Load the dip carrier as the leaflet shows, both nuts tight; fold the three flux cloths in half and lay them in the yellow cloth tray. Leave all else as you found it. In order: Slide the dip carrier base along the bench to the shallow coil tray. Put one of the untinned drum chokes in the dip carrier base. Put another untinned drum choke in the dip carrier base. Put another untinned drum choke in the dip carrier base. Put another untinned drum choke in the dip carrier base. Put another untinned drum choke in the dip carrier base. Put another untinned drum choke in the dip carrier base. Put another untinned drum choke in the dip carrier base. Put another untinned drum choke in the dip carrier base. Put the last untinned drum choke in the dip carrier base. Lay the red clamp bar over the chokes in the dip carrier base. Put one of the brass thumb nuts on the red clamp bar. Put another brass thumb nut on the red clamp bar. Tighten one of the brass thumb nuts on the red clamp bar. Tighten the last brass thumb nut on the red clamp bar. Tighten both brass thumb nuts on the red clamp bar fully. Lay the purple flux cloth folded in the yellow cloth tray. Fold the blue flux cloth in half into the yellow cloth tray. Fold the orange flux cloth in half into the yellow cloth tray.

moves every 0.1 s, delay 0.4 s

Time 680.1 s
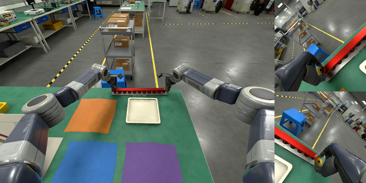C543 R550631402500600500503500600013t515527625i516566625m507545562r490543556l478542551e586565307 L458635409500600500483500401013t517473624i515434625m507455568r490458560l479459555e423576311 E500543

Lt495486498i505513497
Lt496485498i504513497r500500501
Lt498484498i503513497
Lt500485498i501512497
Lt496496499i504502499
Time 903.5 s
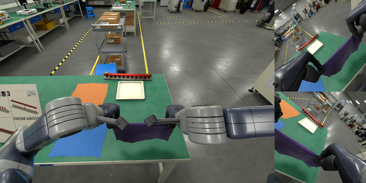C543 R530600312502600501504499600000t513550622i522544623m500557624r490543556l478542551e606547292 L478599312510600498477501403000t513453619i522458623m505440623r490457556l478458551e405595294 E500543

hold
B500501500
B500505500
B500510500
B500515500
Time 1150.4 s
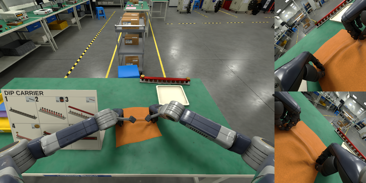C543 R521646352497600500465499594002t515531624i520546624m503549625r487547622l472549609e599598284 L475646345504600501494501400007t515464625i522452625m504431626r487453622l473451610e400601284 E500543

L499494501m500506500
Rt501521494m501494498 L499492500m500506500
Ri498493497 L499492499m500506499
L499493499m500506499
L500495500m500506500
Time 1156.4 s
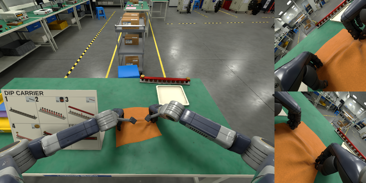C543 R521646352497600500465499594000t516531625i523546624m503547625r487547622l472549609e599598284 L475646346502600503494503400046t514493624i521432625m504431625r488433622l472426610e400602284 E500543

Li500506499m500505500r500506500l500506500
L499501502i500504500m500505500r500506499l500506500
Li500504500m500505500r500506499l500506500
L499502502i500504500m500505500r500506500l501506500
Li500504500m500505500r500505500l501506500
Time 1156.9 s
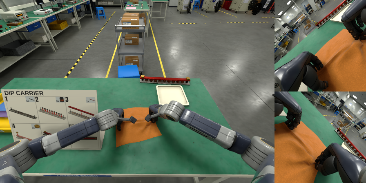C543 R521646352497600500465499594000t516531625i523546624m503547625r487547622l472549609e599598284 L475647346502600503494503400041t514495624i521440625m504439625r488443622l472434610e400601284 E500543

L499502501i500505500m500505500r500504500l500506500
Li500505500m500505500l500506500
L499501501i500505500m500505500l500506500
Li500506499m500505500l500505499
L499502500t500489500i500502499m500501500
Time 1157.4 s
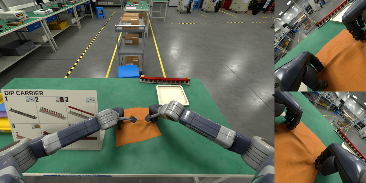C543 R521646352497600500465499594000t516531625i523546624m503547625r487547622l472549609e599598284 L475646347502600503494504400034t514494624i521445625m504447625r488452622l473443610e400601284 E500543

Lt501482499i499505498m500502499
Lt501475498i499507497m501504498
Lt502472496i499508497m501505498
Lt502478496
Lt502483496i500502499
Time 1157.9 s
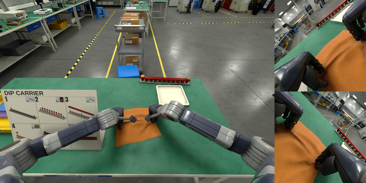C543 R521646352497600500465499594000t516531625i523546624m503547625r487547622l472549609e599598284 L475646347502600504494504400023t514491624i521452625m504453625r488453622l472451609e401601284 E500543

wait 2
Lt501486496
R500499500 L499500499
R500497499 L499498499
R500494499 L499495498
R501491499 L499492497
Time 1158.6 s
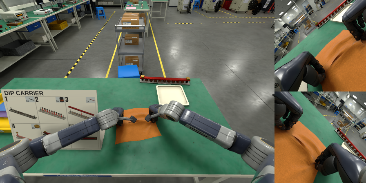C543 R521646352497600500465499594000t516531625i523546624m503547625r487547622l472549609e599598284 L475647347502600504494504400000t515471623i520459622m505455624r488453622l472451609e401601284 E500543

R501488498 L500489496
R500486497501500501500 L501486495501500500500t501487497
R500486496 L501485495
R501486495 L501484496
R501486495 L500486496t501487496
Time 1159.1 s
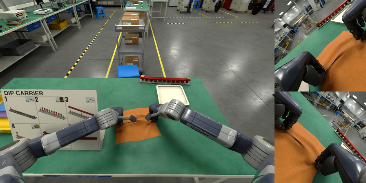C543 R522644351497600500465499594000t516532625i523546624m503547625r487547622l472549609e599597284 L474644347502600504494504400000t516470623i521457623m505456624r488453622l472451609e400601284 E500543

R501488496 L501488496e499493505
R500491497 L501490497
R500493497 L501493498
R500495498 L500496498
hold
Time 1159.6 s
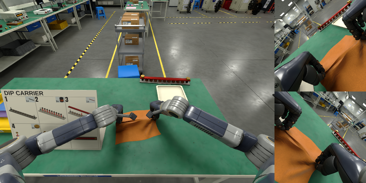C543 R522636350496600501465498594000t516532625i523546624m503547625r487547622l472549609e601595284 L475636345502600505494505400000t516469623i521456623m505455624r488453622l472451609e400599285 E500543

hold
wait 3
R500496497500501500500e501496503 L500496498500501500500
R500493496 L500492497
R501489494500502500500 L500488496500502500500
R501485492500503500500 L501486495
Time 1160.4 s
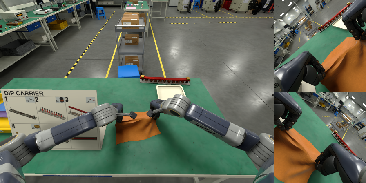C543 R522634349496600501465498594000t516532625i523546624m503547625r487547622l472549609e601594285 L475634344502600505494505400000t516469623i521456623m505455624r488453622l472451609e400597287 E500543

R502481490500503500500 L501482493500502499500
R502479489500504500500 L501478492500503499500e496490503
R502478489500504500500 L500478491500504500500e496488504
R501478488500504500500 L500478491500504499500e497490503
R500480485500504499500 L500480488499503499500e496493502
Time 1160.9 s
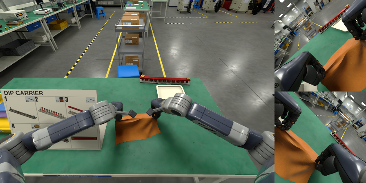C543 R522629347496600501468498595000t516532625i523546624m503547625r487547622l472549609e602592285 L475629343502600504492505400000t516469623i521456623m505455624r488453622l472451609e399596287 E500543

R500482482500504499500 L500482485500503500500e496493501
R500483481501503500500 L500483483500503499500e496494500
R500483481501503500500 L499483483500503499500
R500483481500504499500 L499483483500503500500
R500483481500504499500 L499483483500503500500
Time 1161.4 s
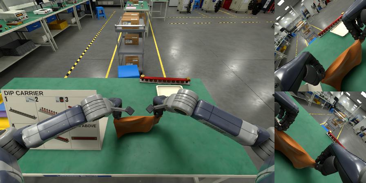C543 R523618340496600502475498597000t516532625i523546624m503547625r487547622l472549609e603588287 L476618338504600504486504401000t516469623i521456623m505455624r488453622l472451609e397591289 E500543

R499486480500504500500e497491507 L499485482500503499500
R498489478500504500500e496492508 L498488480500503499500
R498491476500504499500e493494510 L497490479500503499500
R497493476500503499500e492494510 L496492478500504500500
R496493476501503500500e494486511 L496493477499504500500
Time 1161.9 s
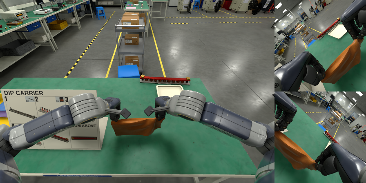C543 R523608330497600503482496598000t516532625i523546624m503547625r487547622l472549609e602585290 L475608329505600504480505402000t516469623i521456623m505455624r488453622l472451609e395587289 E500543

R496493476501504500500e494478514 L496493478499503499500
R498495479500504499500e494475514 L497494480500502499500
R498496482e494476511 L498495483500502500500
R498496487500501500500e496481507 L498496488500502500500
R499497491500502500500e497486506 L498497492
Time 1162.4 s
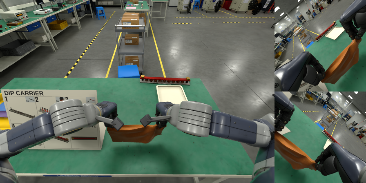C543 R521603318497600504489495599000t516532625i523546624m503547625r487547622l472549609e600580295 L474603318507600504474505404000t516469623i521456623m505455624r488453622l472451609e392587286 E500543

R500498494e497492504 L500498495499501500500
hold
hold
L500500499
hold
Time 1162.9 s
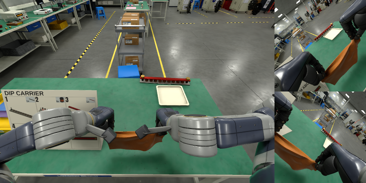C543 R520602310498600505494495600000t516532625i523546624m503547625r487547622l472549609e597569301 L472601310508600504471506405000t516468623i521456623m505455624r488453622l472451609e390587284 E500543

hold
hold
hold
hold
hold
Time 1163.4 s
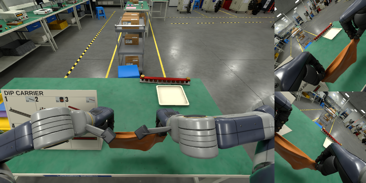C543 R520601309498600505494495600000t516532625i523546624m503547625r487547622l472549609e596568301 L472601310508600502470505405000t516468623i521456623m505455624r488453622l472451609e390587284 E500543

hold
hold
hold
hold
hold
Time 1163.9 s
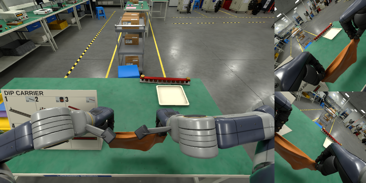C543 R520601309498600505494495600000t516532625i523546624m503547625r487547622l472549609e596568301 L472601310508600502470505405000t516468623i521456623m505455624r488453622l472451609e390587284 E500543

hold
hold
hold
hold
hold
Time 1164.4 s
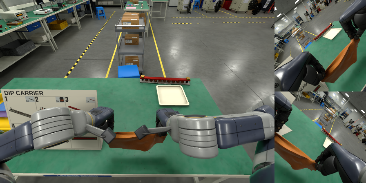C543 R520601309498600505494495600000t516532625i523546624m503547625r487547622l472549609e596568301 L472601310508600502470505405000t516468623i521456623m505455624r488453622l472451609e390587284 E500543

hold
B500503500
B499508500
B499514500
B499520500
B499525499
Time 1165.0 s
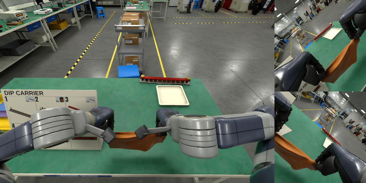C543 R520601309498600505494495600000t516532625i523546624m503547625r487547622l472549609e596568301 L472601310508600502470505405000t516468623i521456623m505455624r488453622l472451609e390587284 E500543

B499530499
B499535500
B498540500
B498545500
B498550500
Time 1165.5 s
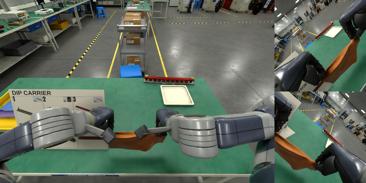C543 R520601309498600505494495600000t516532625i523546624m503547625r487547622l472549609e597568301 L472601310508600502470505405000t516468623i521456623m505455624r488453622l472451609e391587284 E500543

B497553500
B497557499
B498560499
B498563499
R499500500 B497565500
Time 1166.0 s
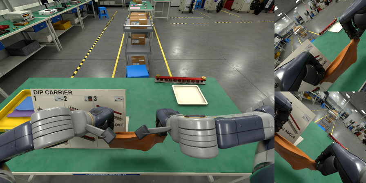C543 R520601309498600505494495600000t516532625i523546624m503547625r487547622l472549609e599568301 L472601310508600502470505405000t516468623i521456623m505455624r488453622l472451609e393587284 E500543

B497568500
B497569500
B496570499
B496571499
B497572499
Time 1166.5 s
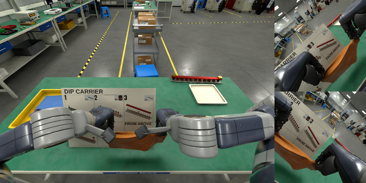C543 R520601309498600505494495600000t516532625i523546624m503547625r487547622l472549609e600568301 L472601310508600502470505405000t516468623i521456623m505455624r488453622l472451609e394587284 E500543

B497572500
B497571500
B497570500
B497568499
B497566499
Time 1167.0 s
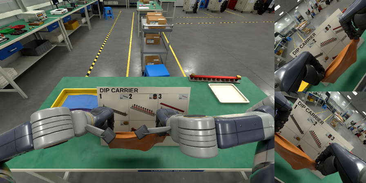C543 R520601310498600505494495600000t516532625i523546624m503547625r487547622l472549609e600568302 L472601310508600503470505405000t516468623i521456623m505455624r488453622l472451609e394587284 E500543

L501499499 B497564499
B497561500
B497558500
B498554500
B498550499
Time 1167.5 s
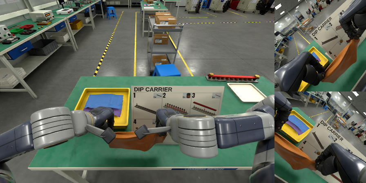C543 R520601309498600505494495600000t516532625i523546624m503547625r487547622l472549609e600568301 L473601310508600502470505405000t516468623i521456623m505455624r488453622l472451609e394587284 E500543

B498546499
B498542500
B498537500
B499532500
B499527500
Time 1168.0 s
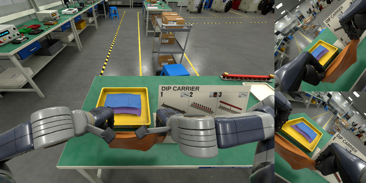C543 R520601309498600505494495600000t516532625i523546624m503547625r487547622l472549609e599568301 L473601310508600502470505405000t516468623i521456623m505455624r488453622l472451609e393587284 E500543

B499521500
B499516500
B500510500
B500505500
hold
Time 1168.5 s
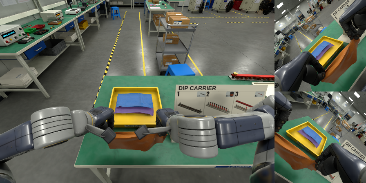C543 R520601309498600505494495600000t516532625i523546624m503547625r487547622l472549609e598568301 L473601310508600502470505405000t516468623i521456623m505455624r488453622l472451609e392587284 E500543

hold
hold
hold
hold
hold
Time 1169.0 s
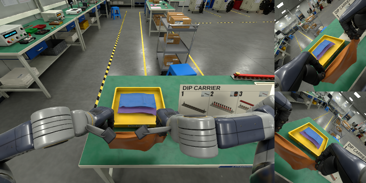C543 R520601309498600505494495600000t516532625i523546624m503547625r487547622l472549609e596568301 L473601310508600502470505405000t516468623i521456623m505455624r488453622l472451609e390587284 E500543

hold
hold
hold
hold
R500499504501501500500e502495499 L500499504
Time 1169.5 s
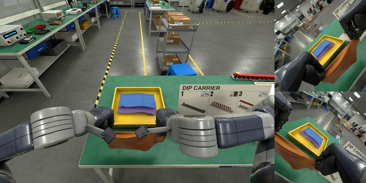C543 R520601309498600505494495600000t516532625i523546624m503547625r487547622l472549609e596568301 L473601310508600502470505405000t516468623i521456623m505455624r488453622l472451609e390587284 E500543

R500499510e504488497 L500499510501500499500
R501499517502502499500e506485497 L500499517502501498500
R500499522503503499500e504488499 L499498522503501497500
R500499528504504499500 L499498528503501497500
R500498533505505499500 L499497533504501496500
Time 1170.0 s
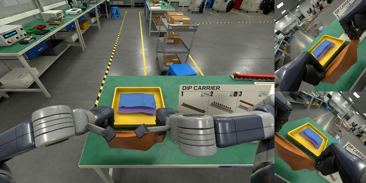C543 R520601311498600506495494600000t516532625i523546624m503547625r487547622l472549609e596567301 L473601311508600503470505405000t516468623i521456623m505455624r488453622l472451609e390587284 E500543

R500498536505505499500 L500497535504501496500
R499499536505504499500e496495503 L499497535504500496500
R500499535505504498500 L500497535504500496500
R501499535505505498500 L500498535505501496500e503503502
R501499535505505498500 L501499536505501496500e504502504
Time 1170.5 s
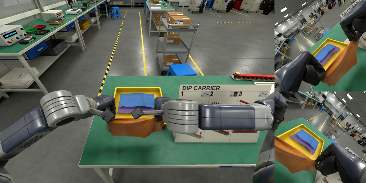C543 R520601327501599512502488599000t516532625i523546624m503547625r487547622l472549609e597562301 L472600327514599508469512406000t516468623i521456623m505455624r488453622l472451609e390590281 E500543

R501500535504504498500 L501499536504500496500e506502507
R501500536504504498500 L502499535504500497500e507502508
R502500536505505498500e490507506 L502499535504500497500e508501509
R502500535505505498500e489508507 L502499535504500496500e508501509
R502501535504504498500e488503507 L502499535504500496500e508500510
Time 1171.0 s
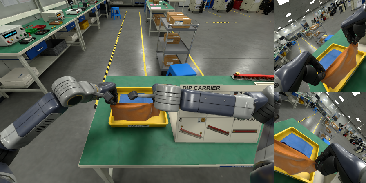C543 R521600347506598520510480597000t516532625i523546624m503547625r487547622l472549609e594560303 L473599347521597514469521407000t516468623i521456623m505455624r488453622l472451609e392592282 E500543

R501501536503503498500e488499507 L502499535504500498500
R501501536503502499500e489500506 L501499535503500499500
R501501536e488502506 L501499536
R501501535e487503506 L502499536
R501502535e487502506 L502500535
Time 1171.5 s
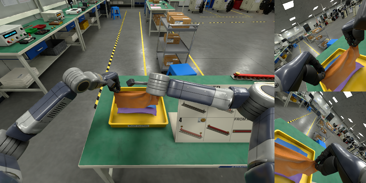C543 R522601368512596526516473595000t516532625i523546624m503547625r487547622l472549609e588561307 L474599368527594520470528409000t516468623i521456623m505456624r488453622l472451609e396591287 E500543

R500502536e484501507 L501500535
R500501536e482503507 L501500536
R500500535e479502508 L501499535
R501501530e482501506 L501499530
R501501525e482501506 L501499524
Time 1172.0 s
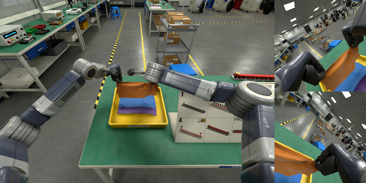C543 R522602389513595527518471594000t516532625i523546624m503547625r487547622l472549609e581562310 L474600388528594522470530409000t516468623i521456623m505456624r488453622l472451609e402586296 E500543

R500500518 L501499518
R500499512 L500499512
R500499505 L500498505
hold
R501499499
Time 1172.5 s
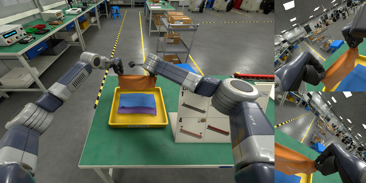C543 R522603406513595527517471594000t516532625i523546624m503547625r487547622l472549609e572562313 L474600405528594522470530409000t516468623i521456623m505456624r488453622l472451609e412581304 E500543

hold
hold
hold
hold
hold
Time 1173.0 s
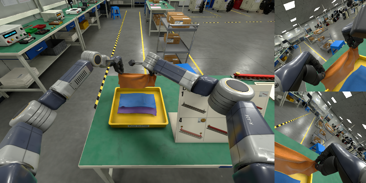C543 R522603408513595527517471594000t516532625i523546624m503547625r487547622l472549609e569562314 L474600408528593522470530410000t516468623i521456623m505456624r488453622l472451609e415580306 E500543

hold
hold
hold
hold
hold
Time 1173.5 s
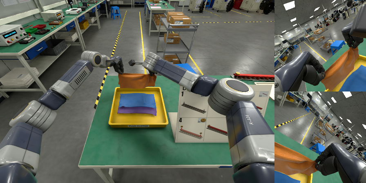C543 R522603408513595527517471594000t516532625i523546624m503547625r487547622l472549609e569563314 L474600407528593522470530410000t516468623i521456623m505456624r488453622l472451609e415580306 E500543

hold
hold
hold
hold
hold
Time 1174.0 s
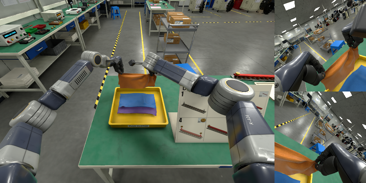C543 R522603408513595527517471594000t516532625i523546624m503547625r487547622l472549609e569563314 L474600407528593522470530410000t516468623i521456623m505456624r488453622l472451609e415580306 E500543

hold
hold
R500500505500501500500 L501499505500501499500
R500501513499502500500 L501499513
R500503519 L501500518
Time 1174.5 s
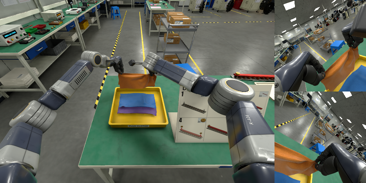C543 R522603408513595527517471594000t516532625i523546624m503547625r487547622l472549609e569562314 L474600407528593522470530410000t516468623i521456623m505456624r488453622l472451609e415580306 E500543

R500506521499501499500 L500501521
R500510522499501499500 L500504523
R500513521 L500509521
R500517516500501500500 L501514515
R500520509 L501518508
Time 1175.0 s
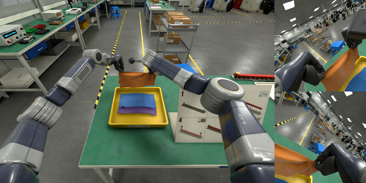C543 R522604415513596526519472594000t516532625i523546624m503547625r487547622l472549609e563563315 L475600414529593521470530410000t516468623i521456623m505456624r488453622l472451609e419578309 E500543

R500519501500501499500 L500517501
R500516493499501499500 L500515493
R501512485 L499511485
R501509479e528505500 L500508479
R501507476e529502499 L501505476e476514489
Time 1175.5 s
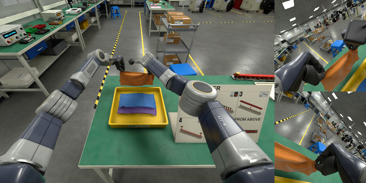C543 R522614424514596524521474594000t516532625i523546624m503547625r487547622l472549609e546566316 L475608423529593521470530410000t516468623i521456623m505456624r488453622l472451609e432574313 E500543

R501505475 L500504475
R501503476 L500504475
R501504478 L501505476
R501505480 L500506478
R501506481 L500508479
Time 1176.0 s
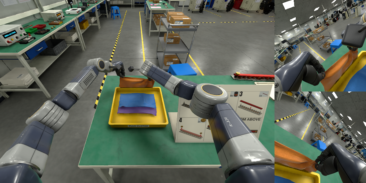C543 R522620415515596523521474594000t516532625i523546624m503547625r487547622l472549609e555569316 L475613415529593522470531410000t516468623i521456623m505456624r488453622l472451609e423583309 E500543

R501507482 L501509480
R501508483 L501510481
R501508484 L500511481e492510489
R500508484 L500512482e492509489
R501509484 L500512483
